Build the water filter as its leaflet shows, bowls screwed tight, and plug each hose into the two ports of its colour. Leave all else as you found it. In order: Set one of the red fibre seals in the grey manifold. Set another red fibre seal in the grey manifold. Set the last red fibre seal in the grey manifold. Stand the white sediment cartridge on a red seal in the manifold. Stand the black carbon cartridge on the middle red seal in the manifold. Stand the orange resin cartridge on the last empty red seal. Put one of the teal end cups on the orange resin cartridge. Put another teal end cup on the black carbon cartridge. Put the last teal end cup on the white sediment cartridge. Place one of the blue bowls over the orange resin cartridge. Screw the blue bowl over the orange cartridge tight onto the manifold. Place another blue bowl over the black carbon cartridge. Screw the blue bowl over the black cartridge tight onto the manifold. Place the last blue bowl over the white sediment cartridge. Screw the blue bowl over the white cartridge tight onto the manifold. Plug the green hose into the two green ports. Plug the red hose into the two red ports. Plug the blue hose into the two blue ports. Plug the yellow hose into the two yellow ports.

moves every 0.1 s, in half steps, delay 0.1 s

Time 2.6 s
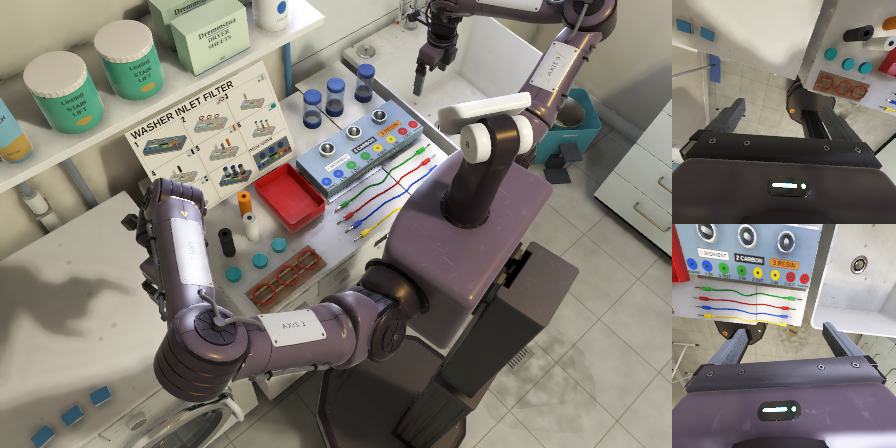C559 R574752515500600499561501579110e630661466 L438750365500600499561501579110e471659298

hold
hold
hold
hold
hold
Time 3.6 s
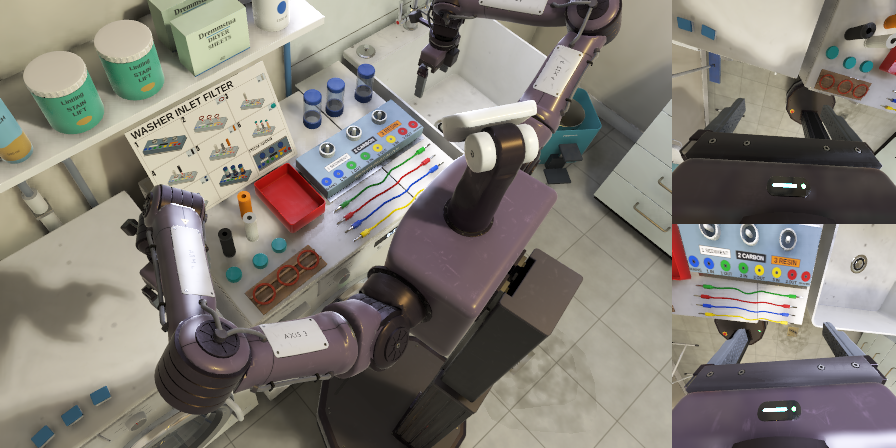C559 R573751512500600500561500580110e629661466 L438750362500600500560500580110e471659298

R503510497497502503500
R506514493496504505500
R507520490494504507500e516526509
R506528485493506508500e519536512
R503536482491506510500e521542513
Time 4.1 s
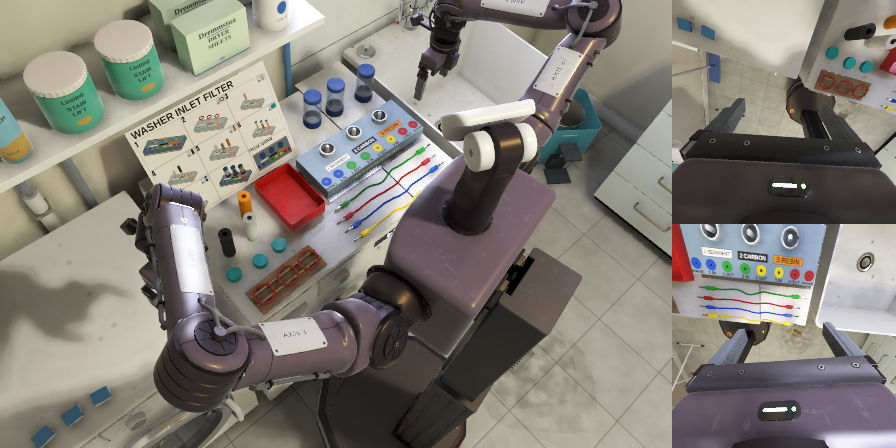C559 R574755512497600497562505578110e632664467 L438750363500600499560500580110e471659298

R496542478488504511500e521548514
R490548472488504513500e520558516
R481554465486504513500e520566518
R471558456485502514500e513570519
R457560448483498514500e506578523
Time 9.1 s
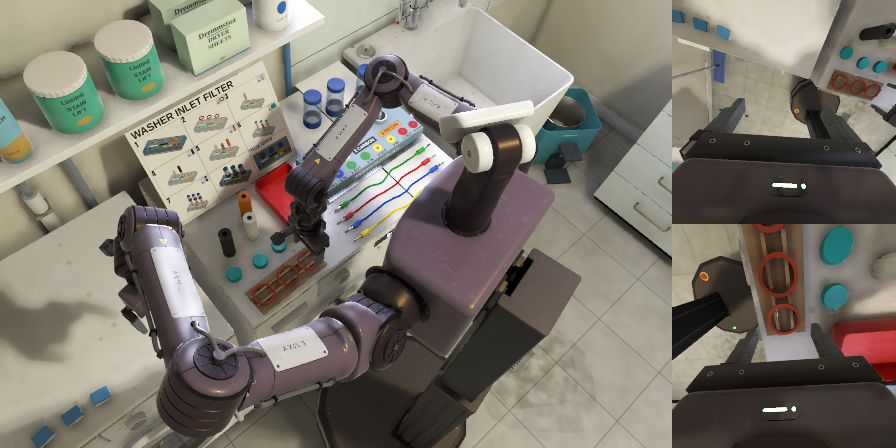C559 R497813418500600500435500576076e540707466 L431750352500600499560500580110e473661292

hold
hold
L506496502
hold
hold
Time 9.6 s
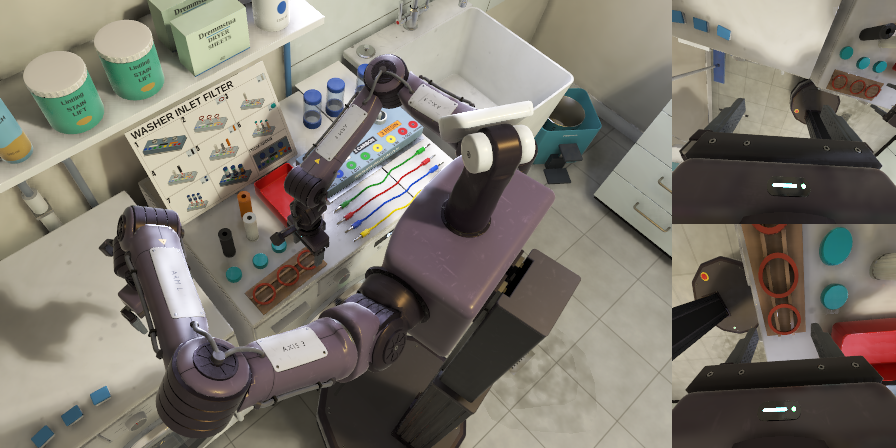C559 R497813418500600500435500576076e540707466 L431750352500600499560500580110e473661292

hold
R502516501
R502534501 L504498501
R504540501
R504538501
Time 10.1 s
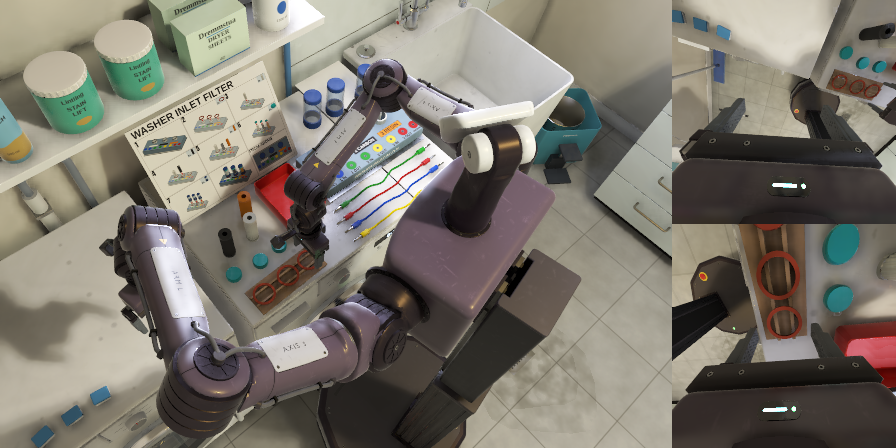C559 R497818418500600500435500576076e539710466 L431750352500600500560500580110e473661292

R504534501
R502526501
R502514501
hold
hold
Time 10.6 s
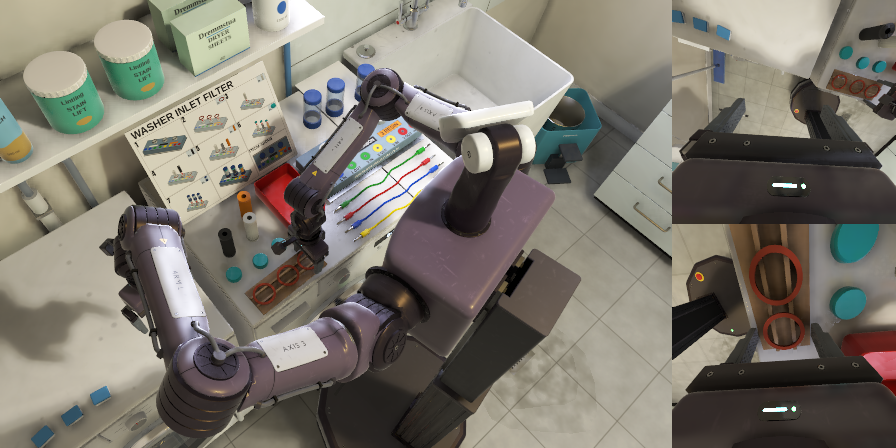C559 R497825418500600500435500576076e539715464 L431750352500600500560500580110e473661292

R504498499500500500480
hold
hold
R502498501
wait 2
R504496501
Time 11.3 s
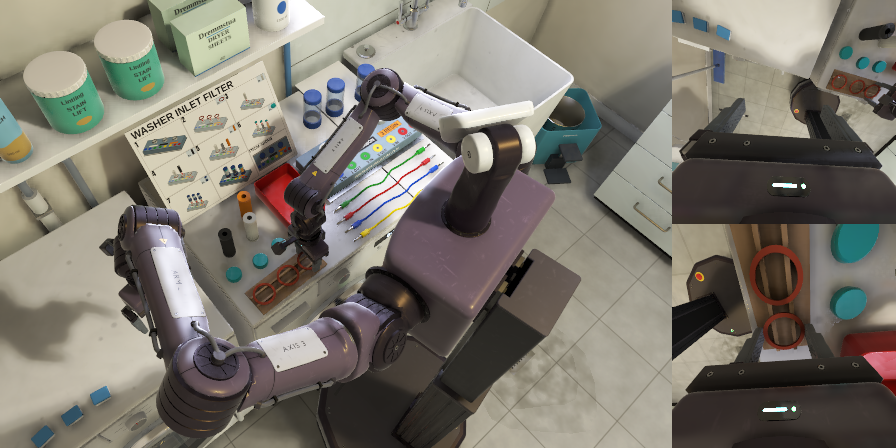C559 R497825418500600500435500576059e539715464 L431750352500600500560500580110e473661292

R507478506500500500497
R509458517
R522452546
R535454573e553460553
R542462590e561458554
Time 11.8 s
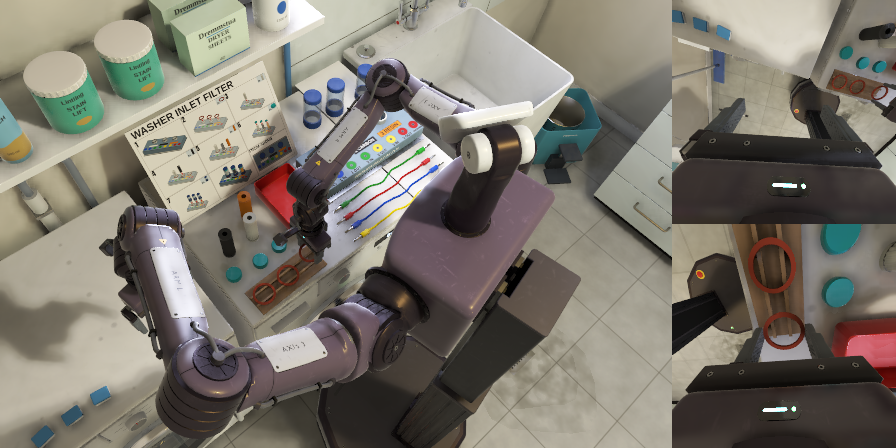C559 R499818423500600500435500576059e543710469 L431750352500600500560500580110e473661292

R542470596
R542478596
R542482598
R544486599e572478532
R544488599e568482524
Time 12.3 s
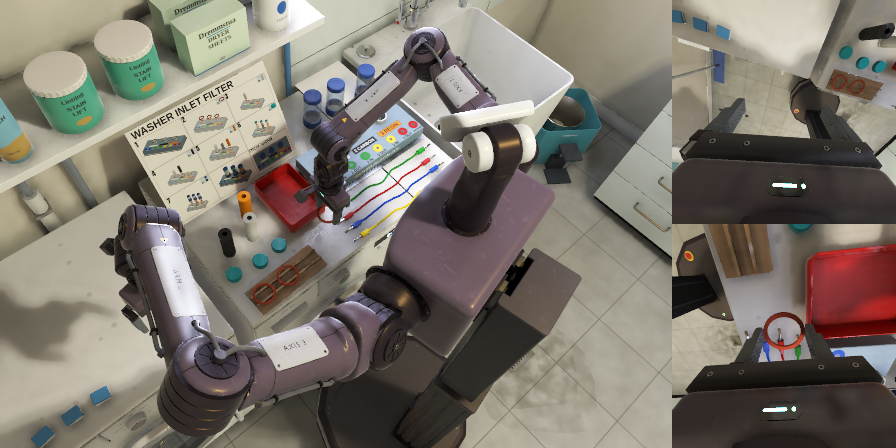C559 R511810449500600500435500576059e564701483 L431750352500600499560500580110e473661292

R542490598e573498522
R543492600e575508520
R545492601
R543494600
R542494598
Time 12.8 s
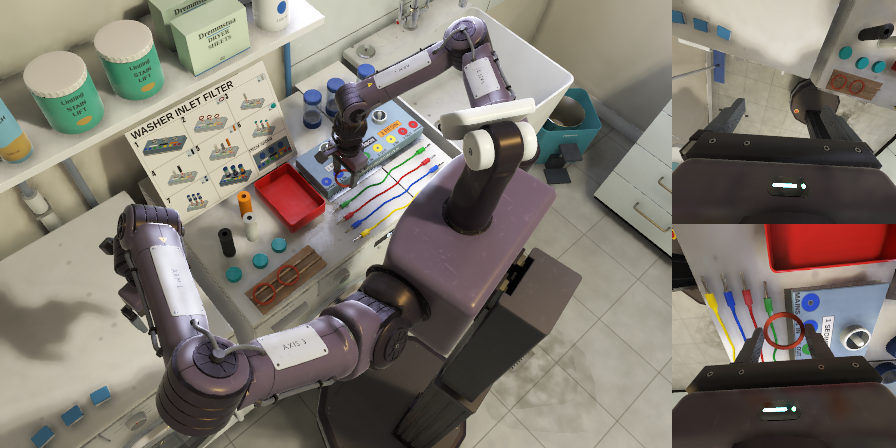C559 R522807477500600500435500576059e585699489 L431749352500600500560500580110e473660292

R540488597
R542490598e539508501
R542492598e529508500
R542492598e513500500
R539492599
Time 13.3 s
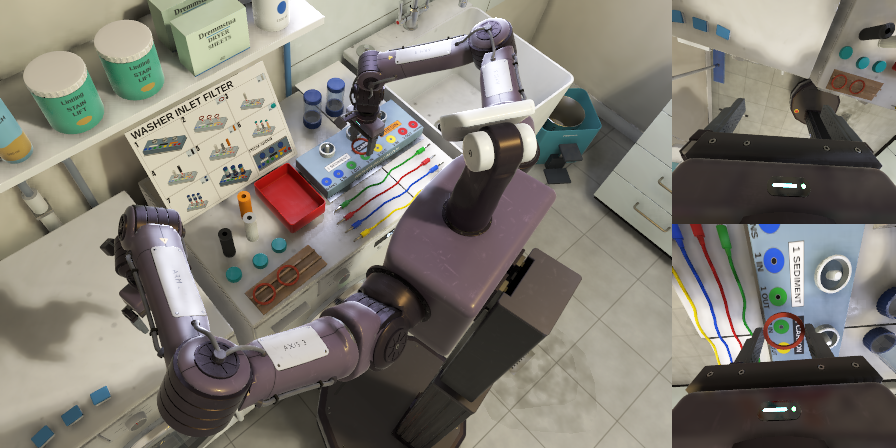C559 R534806504500600499434500576059e598700490 L431750352500600499560500580110e473661292

R539496599
R540500597e485518500
R536506590
R533510579
R523516555
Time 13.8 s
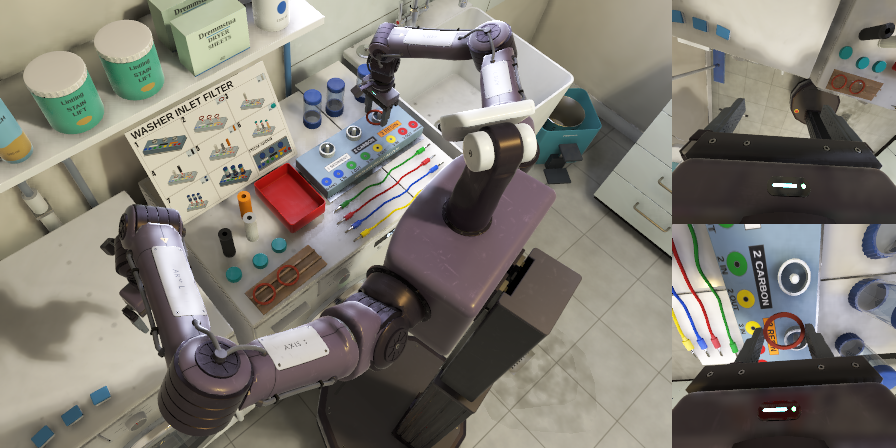C559 R545806531500600499435500576059e597702490 L431750352500600499560500580110e473661292

R513522527
R506514508
R502504499502500501500
hold
hold
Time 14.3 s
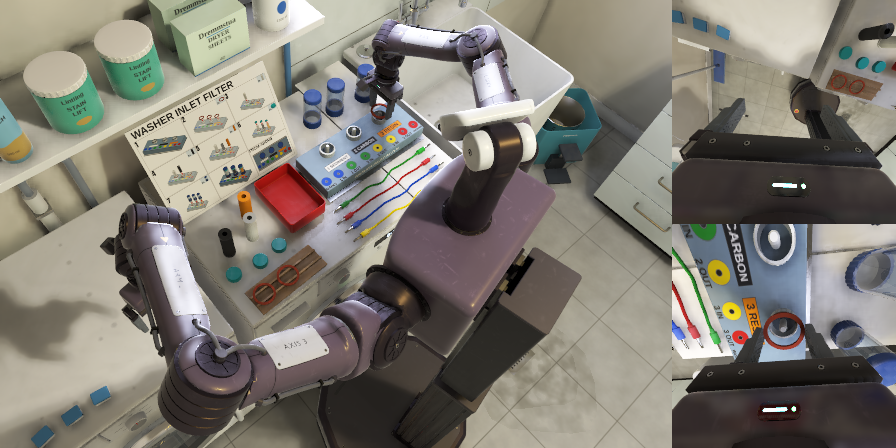C559 R548810540500600500434500575059e593705490 L431750352500600499560500580110e473661292

hold
hold
R499496498
R497496495
hold
hold
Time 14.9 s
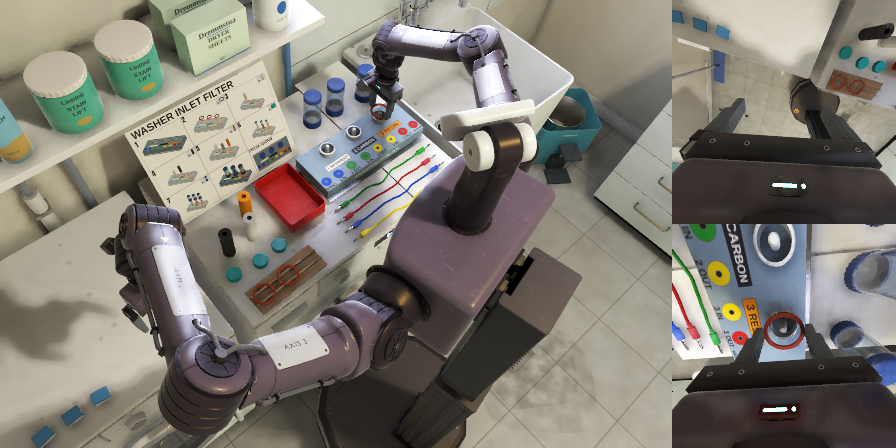C559 R547810540500600500434500575059e593705490 L431750352500600499560500580110e473661292

R502498499
hold
R503504497500500500490
R503514497
R503520497
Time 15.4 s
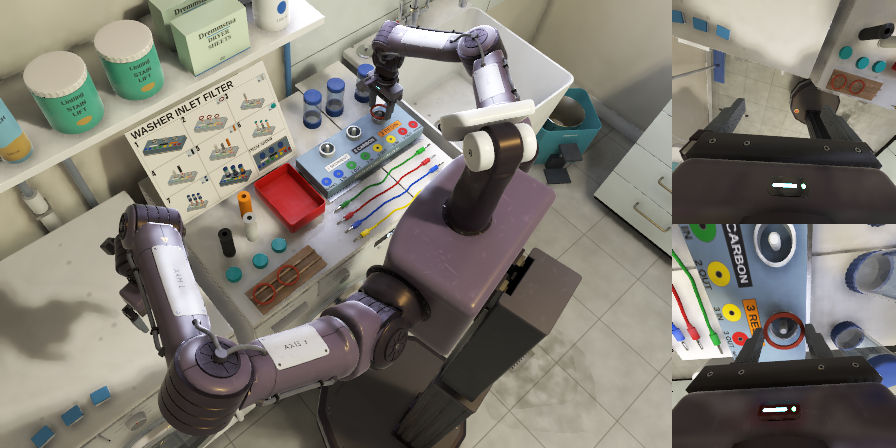C559 R548810540500600500434500576059e593705490 L431750352500600499560500580110e473661292

R503520497
R501518498
R501518496
R501528496
R503542497
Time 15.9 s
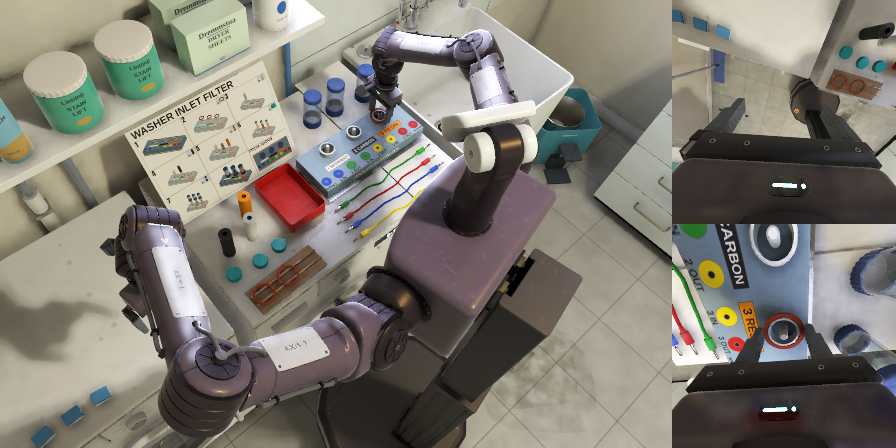C559 R548815539499600501435499576058e591708489 L431750352500600500560500580110e473661292

R503544497
hold
R505520497
R505510497
R505504497
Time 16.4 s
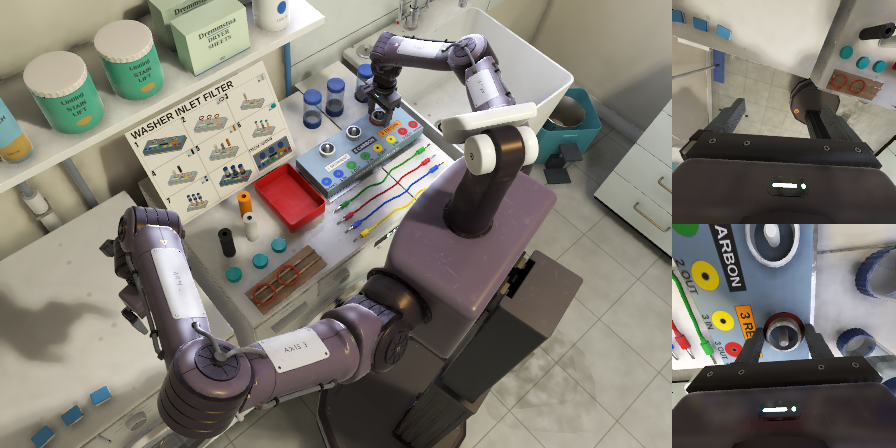C559 R547818539500600500435500576059e588710489 L431750352500600500560500580110e473661293

hold
hold
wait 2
R502504499500498500518
hold
hold
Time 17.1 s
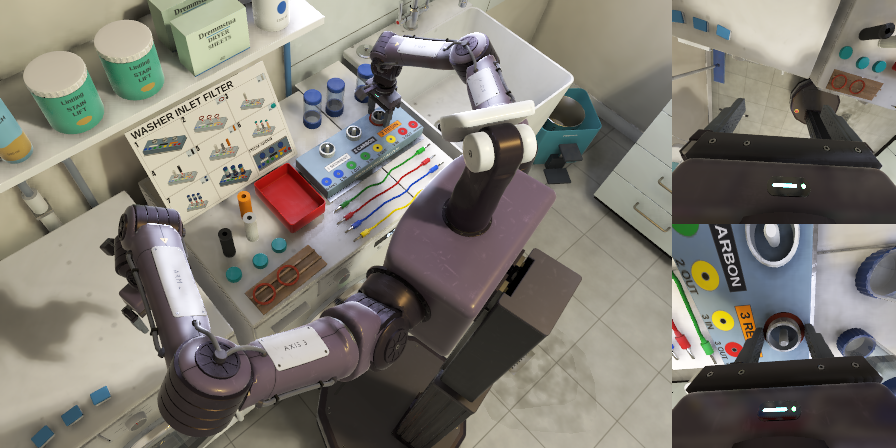C559 R547818539500600500435500576059e589710489 L431750352500600499560500580110e473661292

hold
hold
hold
R509490492
R507464492
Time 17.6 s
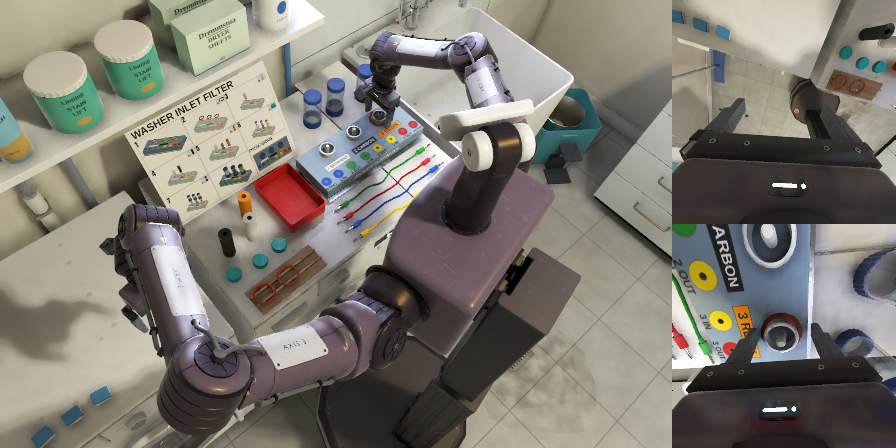C559 R547818540500600500434500575076e589710489 L431750352500600499560500580110e473661292

R490438485
R475430459
R459440434e514464502
R449462418
R449484410
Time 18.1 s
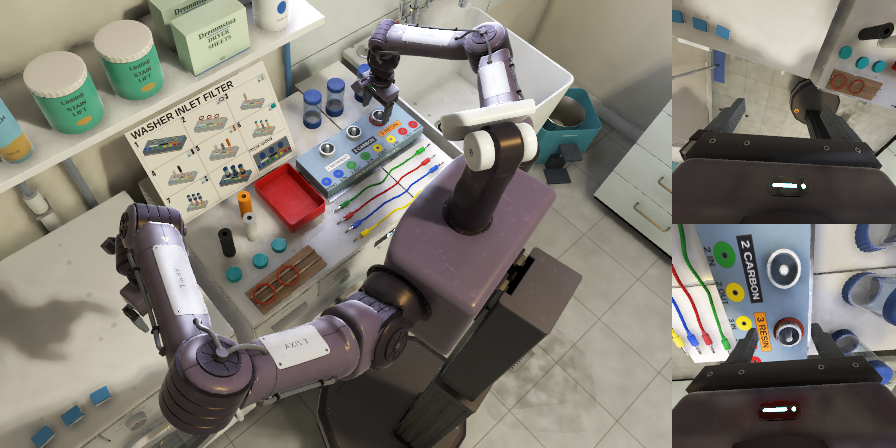C559 R542804531500600500434500575077e596702490 L431750352500600499560501580110e473661292

R451496406
R454500403
R456502401
R459504400e469502499
R461504401e465500500
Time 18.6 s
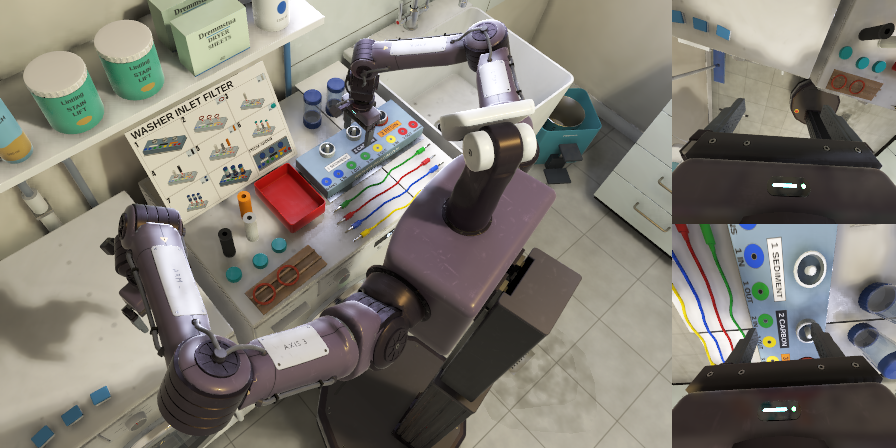C559 R528803506500600500434500575077e594701490 L431750352500600499560500580110e473661292

R462504401e461502499
R463506399e453506497
R461506401
R462506401
R463506401
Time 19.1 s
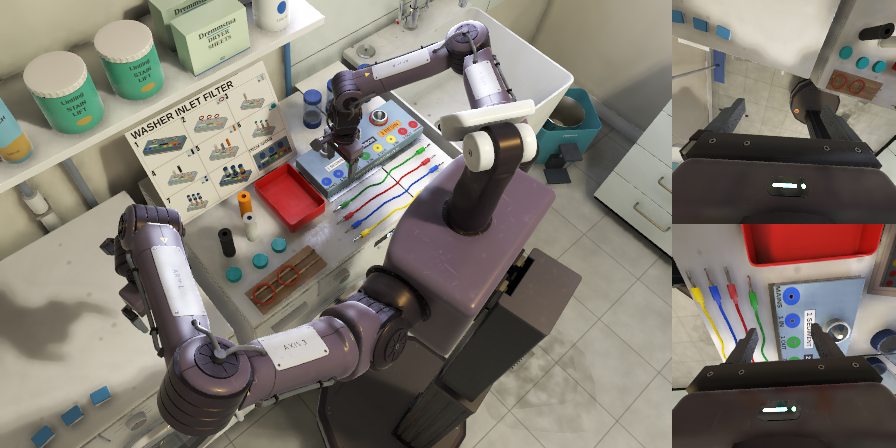C559 R517804478500600500434500575077e583702489 L431750352500600499560500580110e473661292

R463506401
R460504403e426510476
R460506403e422508468
R458504404e423512465 Le496498507
R458504404e425518459
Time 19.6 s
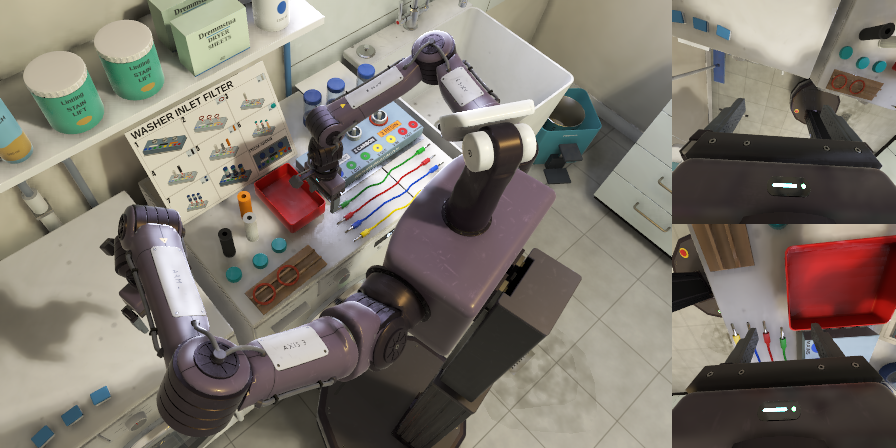C559 R505806451500600500434500575077e564706483 L431750352500600499560500580110e473660292

R459504405e426518453
R459500405e428512447
R459504405
R462504403
R465506408
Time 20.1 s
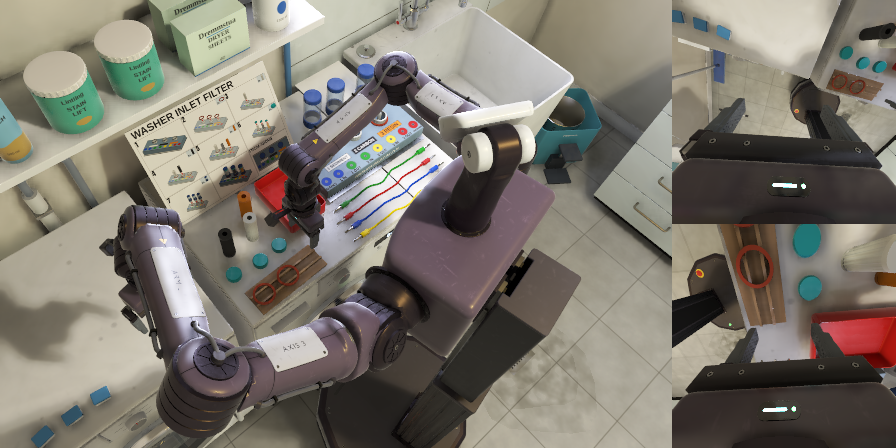C559 R492807424500600500434500575077e543710470 L431750352500600499560500580110e473661292

R468508419
R476514441
R489522467
R499522489
hold
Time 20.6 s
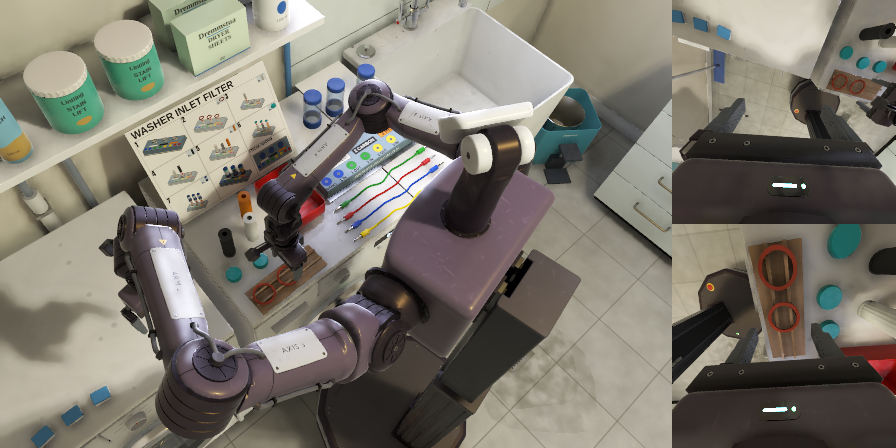C559 R484811405500600500434500575077e532715455 L431750352500600500560500580110e473661292

hold
R502498501
hold
R502508499
R504524501
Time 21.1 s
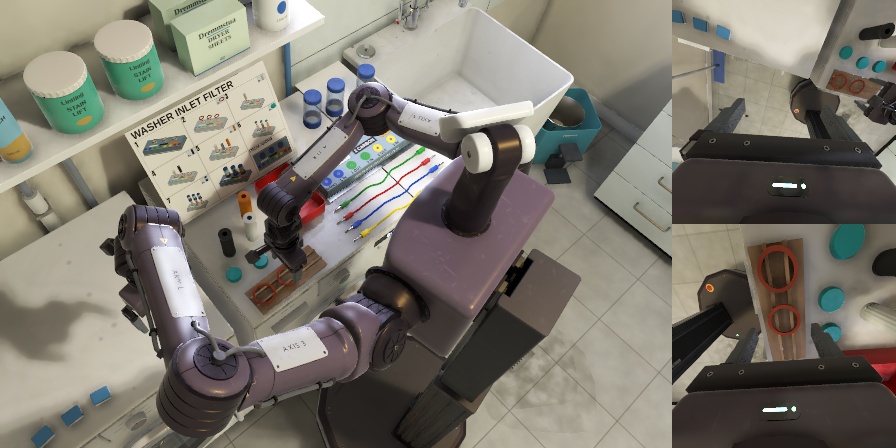C559 R484813405500600500434500575077e532716454 L431750352500600499560500580110e473661292

R505536504e498514491
R505540506e497516489
R506538502e500518492
R504532499
R502518501
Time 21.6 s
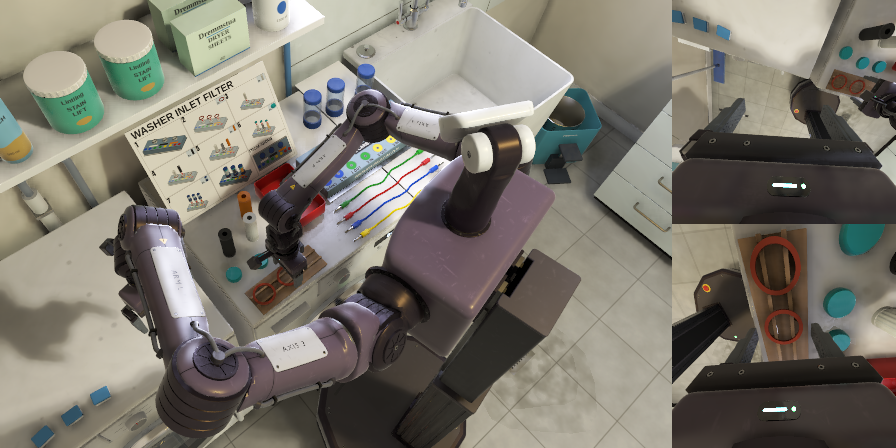C559 R484822406500600500434500575077e532720453 L431750352500600500560500580110e473661292

R502508501
hold
R504498501
R504498501499500502479
hold
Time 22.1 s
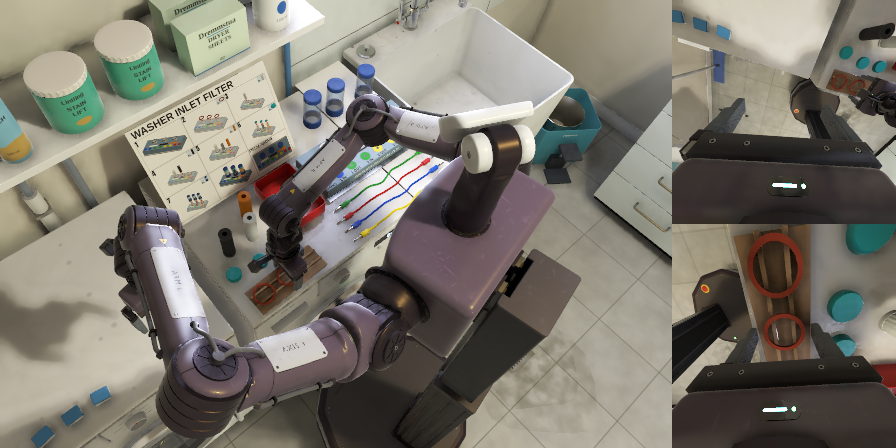C559 R484825406500600500434500575077e531722452 L431750352500600500560500580110e473661292

hold
hold
hold
hold
R503486503
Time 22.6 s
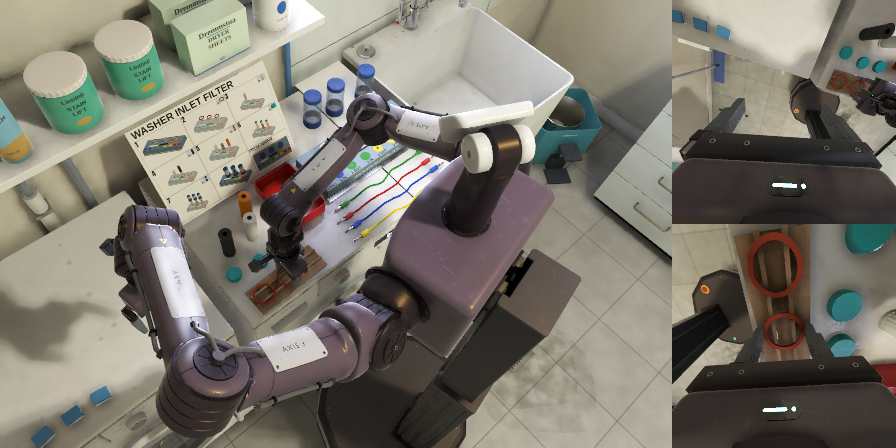C559 R484825406499600500434500575059e532722452 L431750352500600500560500580110e473661292

R506466508
R513456527
R525454555
R533458579
R536464590e546466562
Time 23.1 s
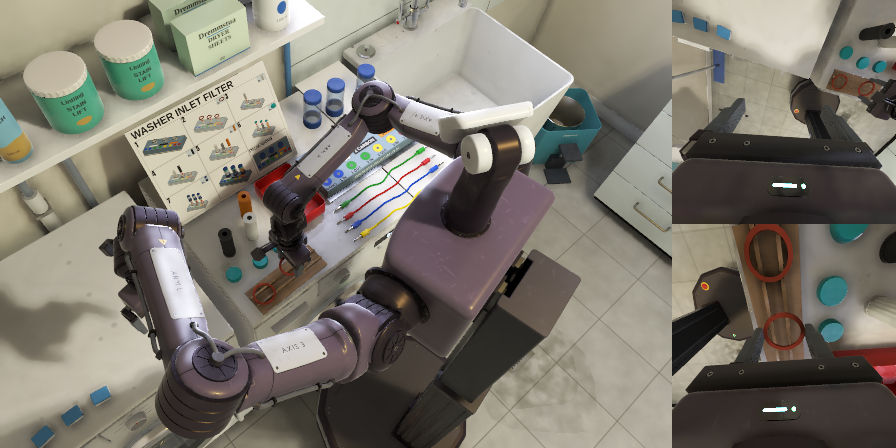C559 R487817412499600500434500575059e536717460 L431750352500600500560500580110e473661292

R537472592
R537478592
R537484594
R536486596
R538488597e556480535
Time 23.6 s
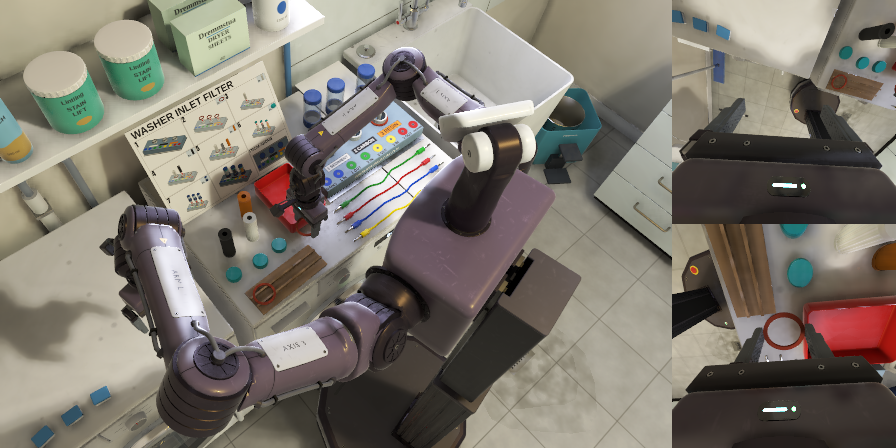C559 R497809438499600499434500575059e552709477 L431750352500600500560500580110e473661292

R538490597e555480531
R536490596e552484528
R537492594
R536490596
R538492597
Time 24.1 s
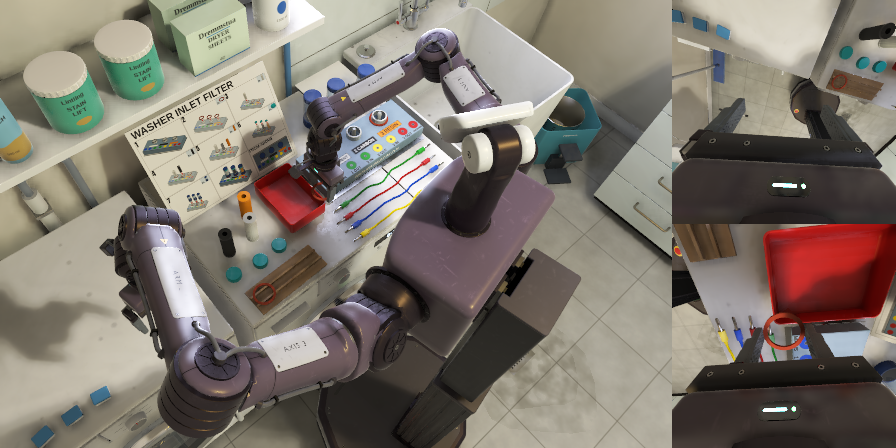C559 R506807464499600499434500575059e570704486 L431750352500600499560500580110e473662292

R536492596502502499500
R536492596e535488510
R536492596e529486507
R536494596
R537496594
